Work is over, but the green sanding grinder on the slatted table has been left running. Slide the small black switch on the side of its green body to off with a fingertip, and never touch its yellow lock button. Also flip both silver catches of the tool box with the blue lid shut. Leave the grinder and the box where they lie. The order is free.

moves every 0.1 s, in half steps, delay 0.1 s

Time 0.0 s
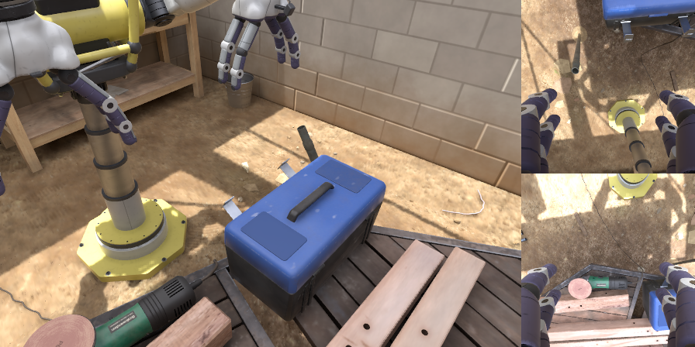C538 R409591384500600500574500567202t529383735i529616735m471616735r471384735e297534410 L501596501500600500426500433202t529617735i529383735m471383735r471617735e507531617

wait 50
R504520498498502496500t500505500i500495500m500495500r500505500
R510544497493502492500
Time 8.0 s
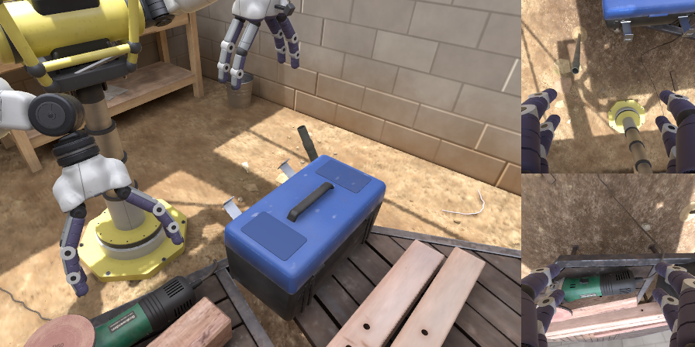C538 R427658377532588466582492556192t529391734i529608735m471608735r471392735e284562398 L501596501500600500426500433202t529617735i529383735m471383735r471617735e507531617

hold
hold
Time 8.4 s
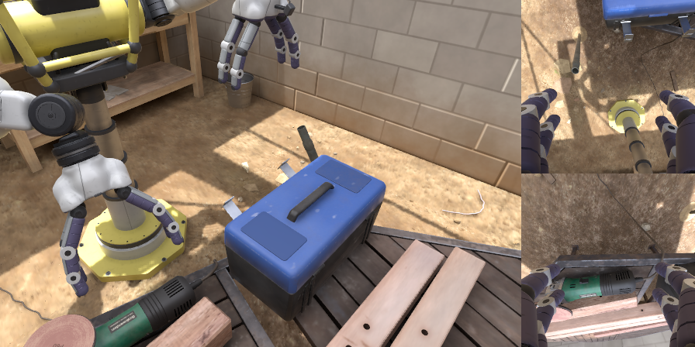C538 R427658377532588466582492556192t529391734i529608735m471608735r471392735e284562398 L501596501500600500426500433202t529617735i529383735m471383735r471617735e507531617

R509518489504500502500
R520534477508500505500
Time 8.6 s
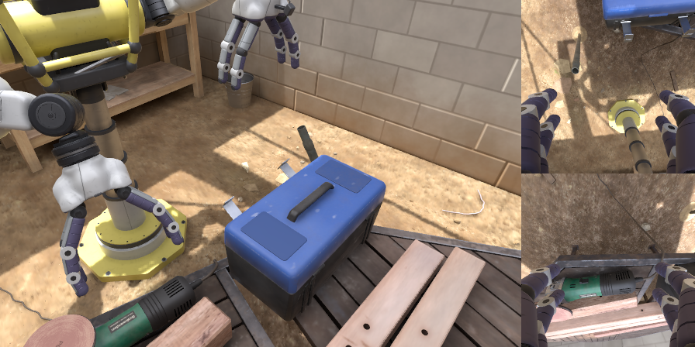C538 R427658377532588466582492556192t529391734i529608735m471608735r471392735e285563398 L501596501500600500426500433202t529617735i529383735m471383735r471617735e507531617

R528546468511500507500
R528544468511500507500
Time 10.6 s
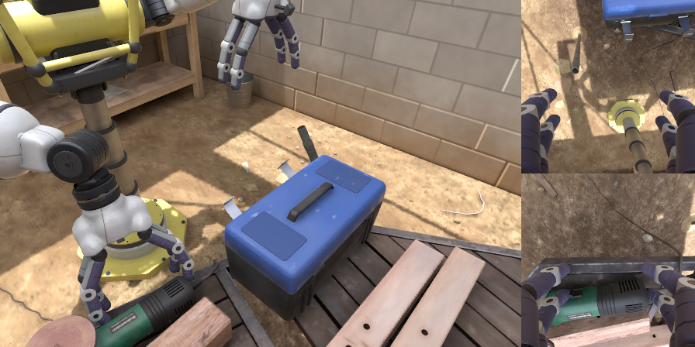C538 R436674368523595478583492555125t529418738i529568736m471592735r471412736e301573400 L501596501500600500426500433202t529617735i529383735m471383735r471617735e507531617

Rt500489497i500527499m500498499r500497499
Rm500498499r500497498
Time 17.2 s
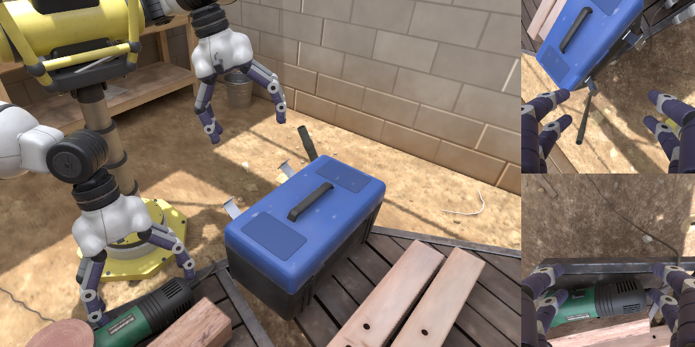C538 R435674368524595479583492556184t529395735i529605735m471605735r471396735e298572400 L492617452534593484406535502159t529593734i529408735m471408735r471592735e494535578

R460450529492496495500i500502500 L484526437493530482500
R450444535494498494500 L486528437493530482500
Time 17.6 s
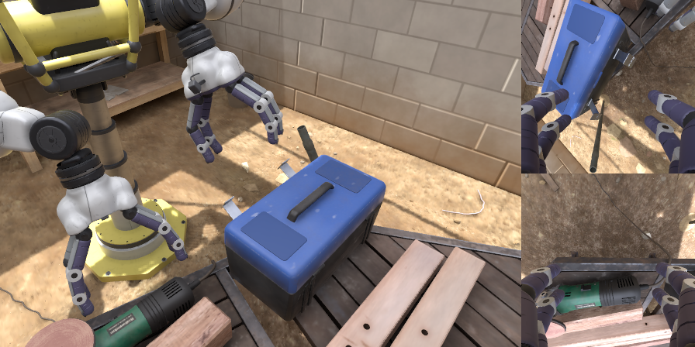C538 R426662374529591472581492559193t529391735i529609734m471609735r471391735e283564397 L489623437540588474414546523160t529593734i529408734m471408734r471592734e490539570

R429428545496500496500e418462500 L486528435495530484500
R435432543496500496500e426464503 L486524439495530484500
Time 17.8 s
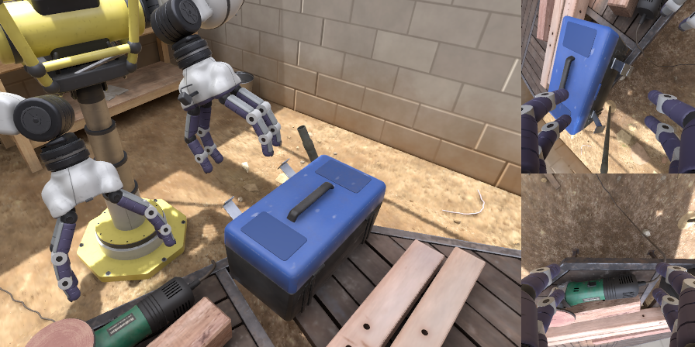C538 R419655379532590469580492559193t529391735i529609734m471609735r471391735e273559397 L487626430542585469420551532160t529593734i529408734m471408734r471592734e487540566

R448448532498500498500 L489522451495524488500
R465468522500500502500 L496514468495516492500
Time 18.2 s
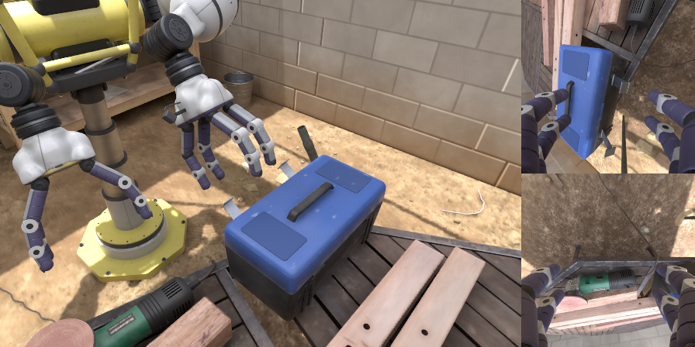C538 R408644385534587466580492559193t529391735i529609734m471609735r471391735e263556398 L485630420544582462430557543160t529593734i529408734m471408734r471592734e486543562

hold
hold
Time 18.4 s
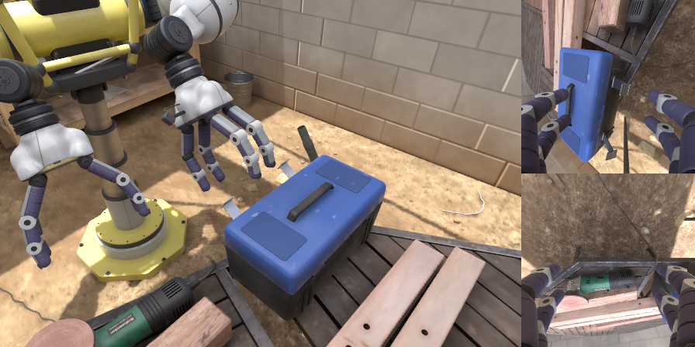C538 R408644385534588466580492559193t529391735i529609734m471609735r471391735e264555398 L485630420544581461430558543160t529593734i529408734m471408734r471592734e486543563

hold
L502504500
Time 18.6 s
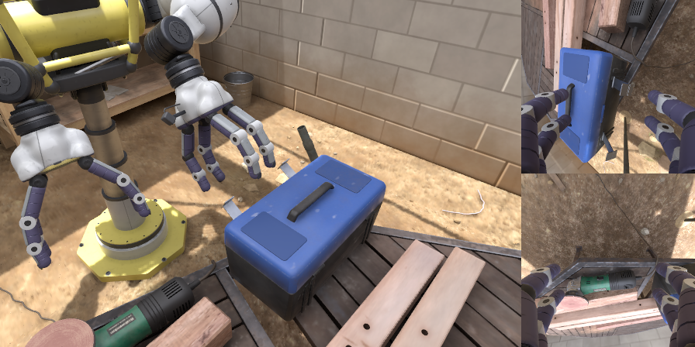C538 R408644385533588467580492559193t529391735i529609734m471609735r471391735e264555398 L485630420543581461430558543160t529593734i529408734m471408734r471592734e486543563

L512522493498502500500
L525542486496504500500
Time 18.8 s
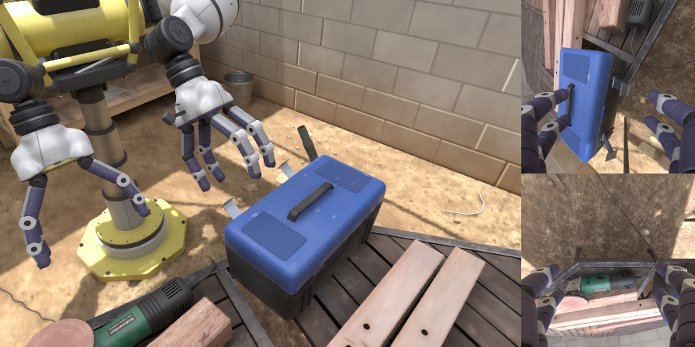C538 R408644385533588467580492559193t529391735i529609734m471609735r471391735e264555398 L486631419543581461430558543160t529593734i529408734m471408734r471592734e487544563

L539554477492508501500
L546550471488510501500
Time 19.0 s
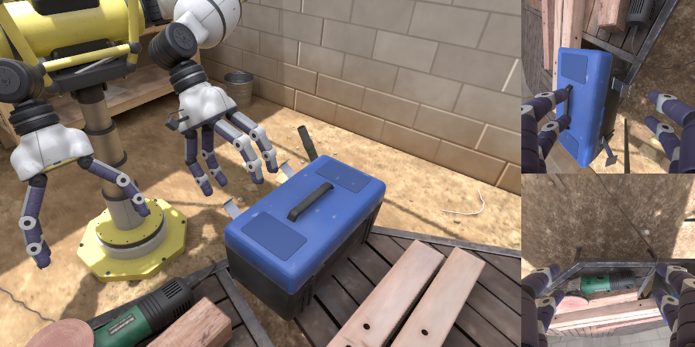C538 R408644385533588467580492559193t529391735i529609734m471609735r471391735e264555398 L489636417543581459431558543160t529593734i529408734m471408734r471592734e489548563

L552522466486512505500
L552488462485512509500
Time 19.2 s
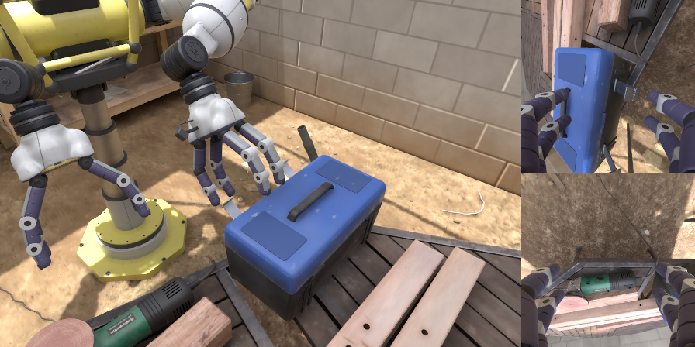C538 R408644385533588467580492559193t529391735i529609734m471609735r471391735e264555398 L494642414540579454432559543160t529593734i529408734m471408734r471592734e492553565

L549470461491510517500
L553470460499506522500
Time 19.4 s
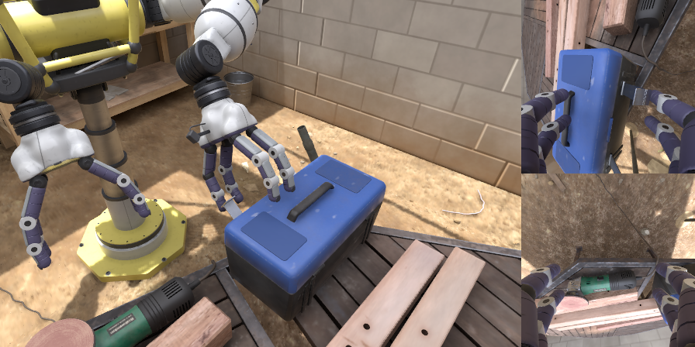C538 R408644385533588467580492559193t529391735i529609734m471609735r471391735e264555398 L499639409535579449432558544160t529593734i529408734m471408734r471592734e494555566

R500502498 L548478463503504522500
L538488467503502518500
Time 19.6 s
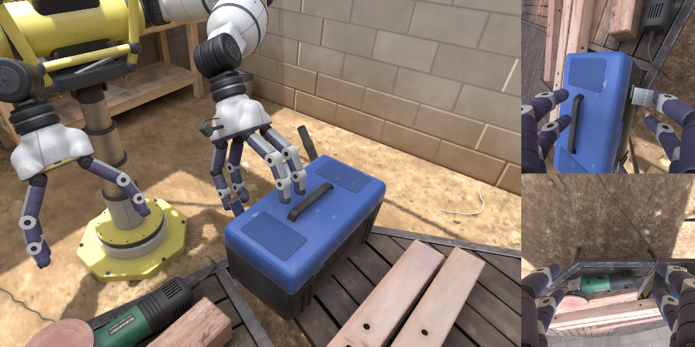C538 R408644385533588467580492559193t529391735i529609734m471609735r471391735e264555398 L505636405526583450427551547160t529593734i529408734m471408734r471592734e493559563

L529502478507500520500t500499500
L519514485511500521500t500496500i500502500m500502500r500498500
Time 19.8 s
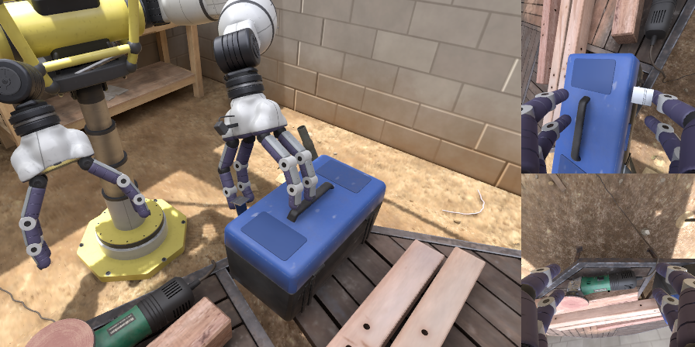C538 R408644385533588467580492559193t529391735i529609734m471609735r471391735e264555398 L508636402518586453424543549160t529593734i529408734m471408734r471592734e490563559

L513518489509498519500t500498500
L508514493507498514500
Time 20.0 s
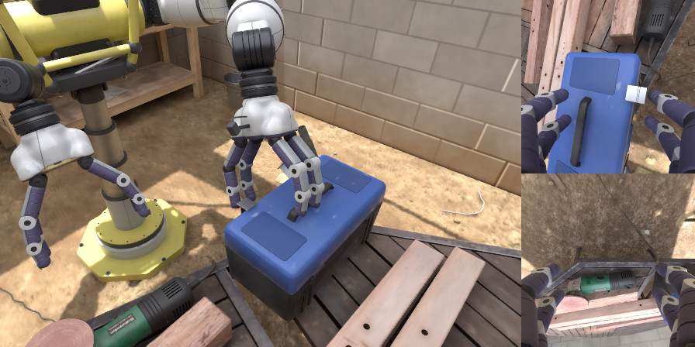C538 R408644385533588467580492559193t529391735i529609734m471609735r471391735e264555398 L509638401509590457421532552157t529591734i529408734m471408734r471592734e486567553

L504506498504498504500
L502502498
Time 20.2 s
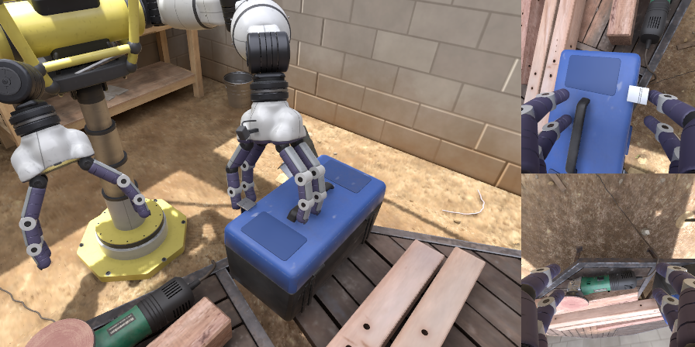C538 R408644385533588467580492559193t529391735i529609734m471609735r471391735e264555398 L510639401504591460419527552156t529591734i529409734m471409734r471591734e483569550

hold
Lt500495500i500507500m500507500r500493500
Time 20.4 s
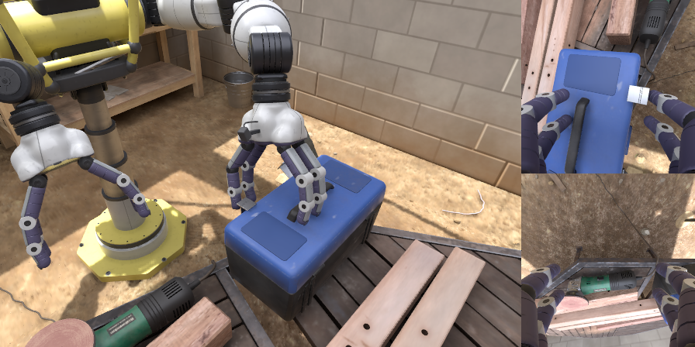C538 R408644385533588467580492559193t529391735i529609734m471609735r471391735e264555398 L510639401505592460419527552156t529591734i529409734m471409734r471591734e483568550

Lt500489500i500513500m500513500r500487500
Li500513500m500513500r500487500
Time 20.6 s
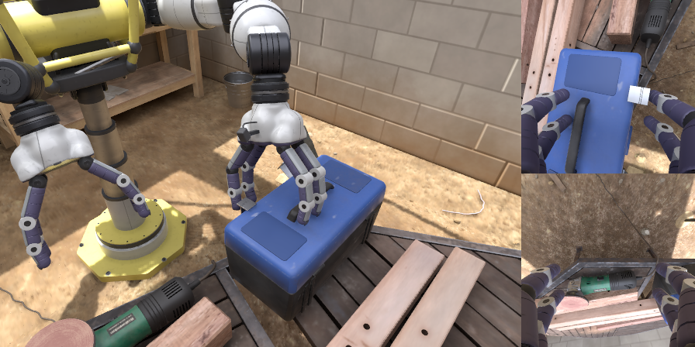C538 R408644385533588467580492559193t529391735i529609734m471609735r471391735e264555398 L510639401506591460419528551150t529588734i529413734m471412734r471587734e483568551

Lt500492500i500513500m500513500r500487500
L500502500500500502500t500506500i500513500m500501500r500487500
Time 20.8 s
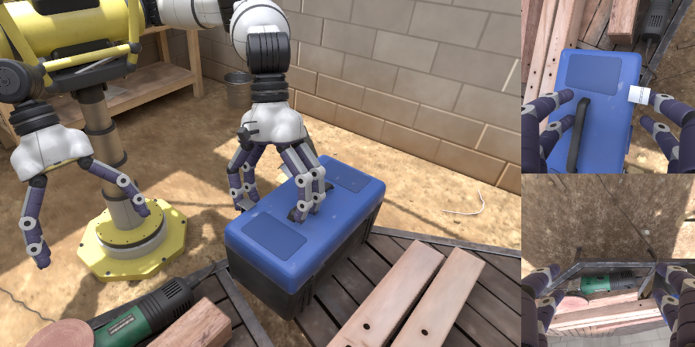C538 R408644385533588467580492559193t529391735i529609734m471609735r471391735e264555398 L510639401507591460419529552136t529583734i529422734m471417734r471578734e484568551

Li500513500r500487500
Li500512500r500488500
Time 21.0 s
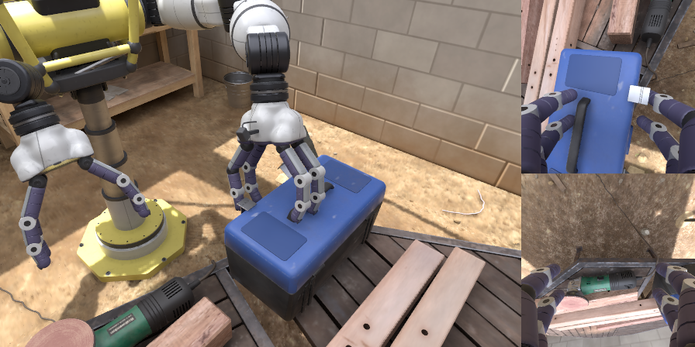C538 R408644385533588467580492559193t529391735i529609734m471609735r471391735e264555398 L510639401506591460419528552131t529586734i529430734m471418734r471570734e484568551

Li500512500r500488500
Li500512500r500488500
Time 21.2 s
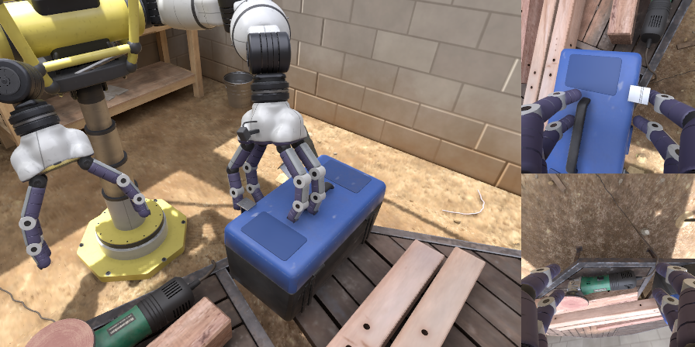C538 R408644385533588467580492559193t529391735i529609734m471609735r471391735e264555398 L510639401506591460419528552127t529589734i529437734m471417734r471563734e484568551

Li500512500r500488500
Lt500487501i500504500m500508501r500495500
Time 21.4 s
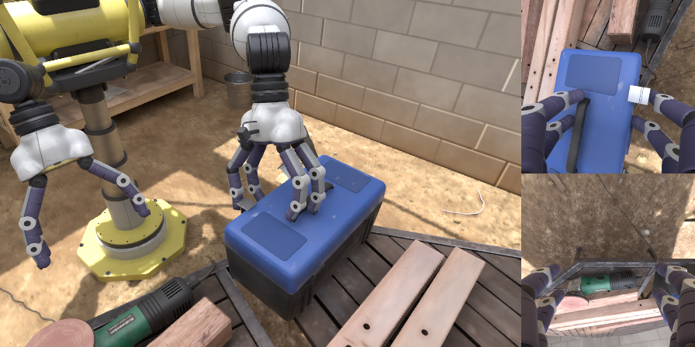C538 R408644385533588467580492559193t529391735i529609734m471609735r471391735e264555398 L510639401506591460419528551119t529589734i529444734m471416734r471559734e484568551

Lt500478501i500513498m500522501r500483498
Lt500471499i500523494m500536499r500471494
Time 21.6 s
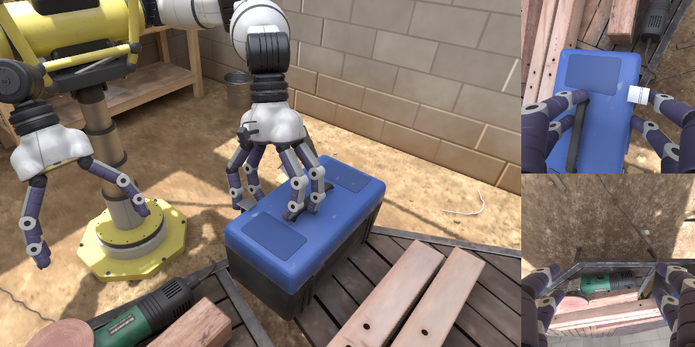C538 R408644385533588467580492559193t529391735i529609734m471609735r471391735e264555398 L510639401506591460419528551110t529583735i529448734m471416734r471558735e484568551

Lt500473498i500527493m500542498r500466492
Lt500479498i500518495m500544497
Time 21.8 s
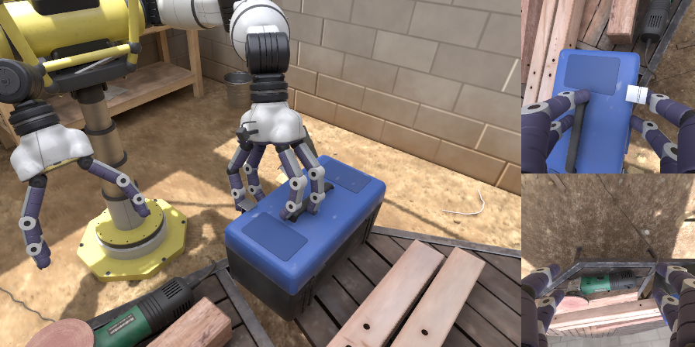C538 R408644385533588467580492559193t529391735i529609734m471609735r471391735e264555398 L510639401507591460419529552086t529574735i529463731m471416734r471555734e484568551

Lt500483499i500507499m500542498
L502498500i500500501
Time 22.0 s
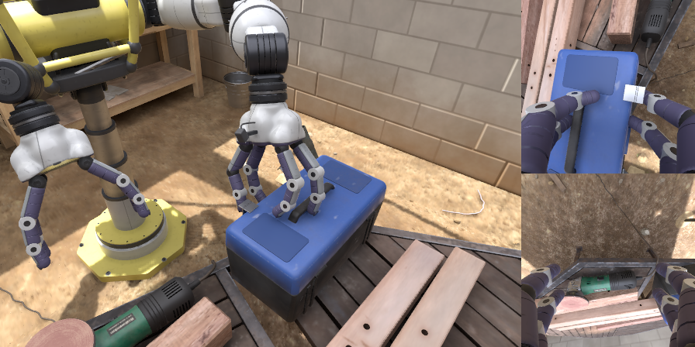C538 R408644385533588467580492559193t529391735i529609734m471609735r471391735e264555398 L510640401507591460420529552072t529572734i529474728m471415734r471553734e484568551

R500500500
hold
Lt500488500m500532500r500478496
L504498500t500496500m500511501r500493499
Lt500501500i500499500m500499500r500501500
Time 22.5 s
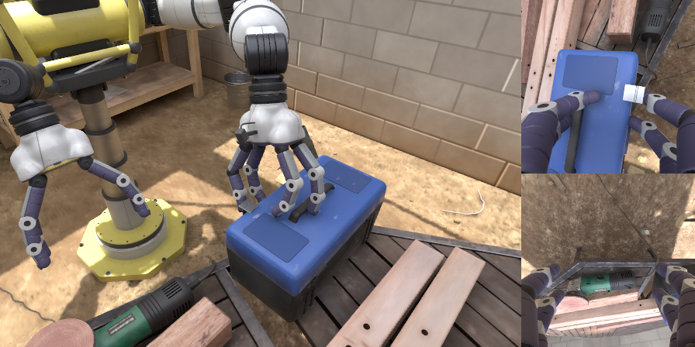C538 R408644385533588467580492559193t529391735i529609734m471609735r471391735e264555398 L510640401507591460419529552072t529572734i529474729m471414734r471553734e484568551

Lt500503500i500497500m500497500r500503500
Lt500505500i500495500m500496500r500505500
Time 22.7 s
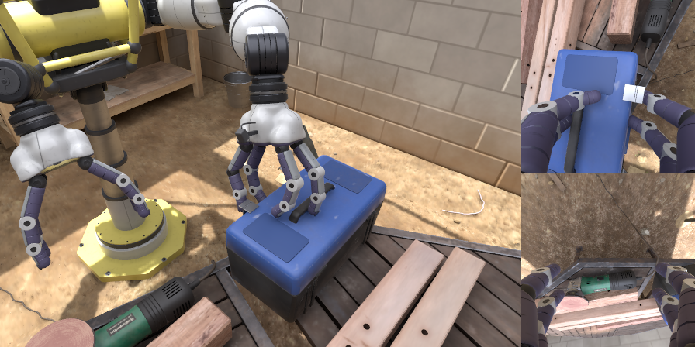C538 R408644385533588467580492559193t529391735i529609734m471609735r471391735e264555398 L510640401506591460419528552075t529574734i529473729m471412734r471554734e483568551

Lt500517500i500468504m500485500r500529500
Lt500524499i500447505m500480500r500538500
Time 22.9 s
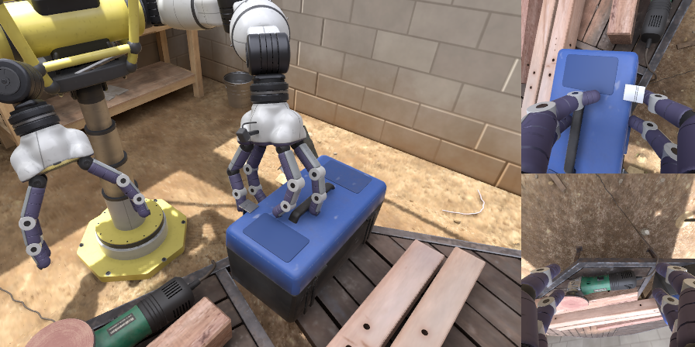C538 R408644385533588467580492559193t529391735i529609734m471609735r471391735e264555398 L510639401506591460419528552082t529577734i529470729m471410734r471557734e483568550

Lt500516500i500449505m500488501r500528500
R500500500 Lt500501500i500467501m500500501r500510500
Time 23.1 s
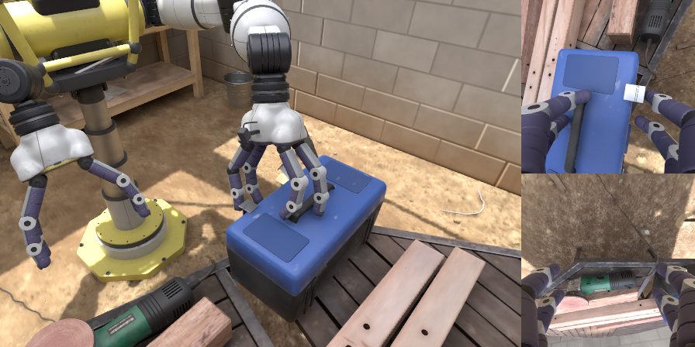C538 R408644385533588467580492559193t529391735i529609734m471609735r471391735e264555398 L510639401506591460419528551135t529595734i529434734m471395734r471585735e483568550

Lt500492501m500508501
L500498502500500498500t500498500i500491500m500505500r500503500
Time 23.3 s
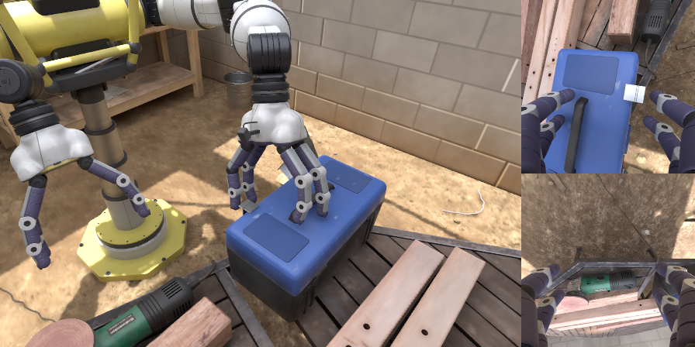C538 R408644385533588467580492559193t529391735i529609734m471609735r471391735e264555398 L510639401506591460419528551154t529594734i529415735m471396735r471589734e483568550

L498494502496500494500t500501500m500505500
L492488505491498489500m500505500
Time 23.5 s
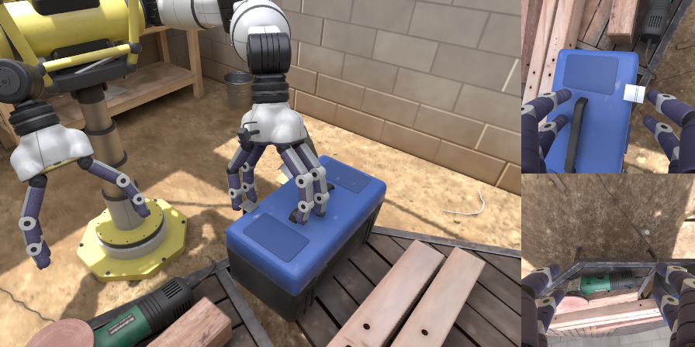C538 R408644385533588467580492559193t529391735i529609734m471609735r471391735e264555398 L510639401507591459419529551156t529591735i529410735m471400735r471590735e485567552

L485482509487498481500i500498500m500506500
L479480515486498477500
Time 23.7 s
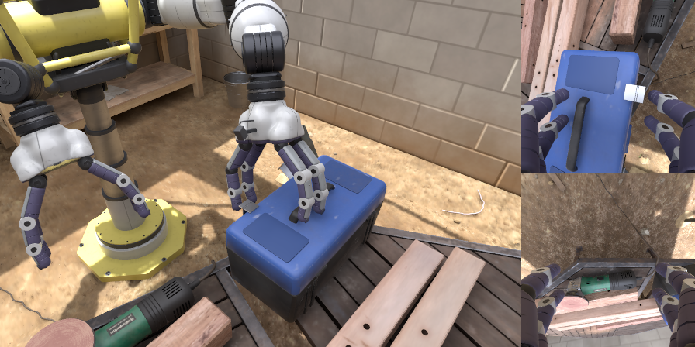C538 R408644385533588467580492559193t529391735i529609734m471609735r471391735e264555398 L509638401513589456420536549159t529593735i529408735m471403735r471592734e489564557

L469480540493498478500e530440554
L462486565501496482500
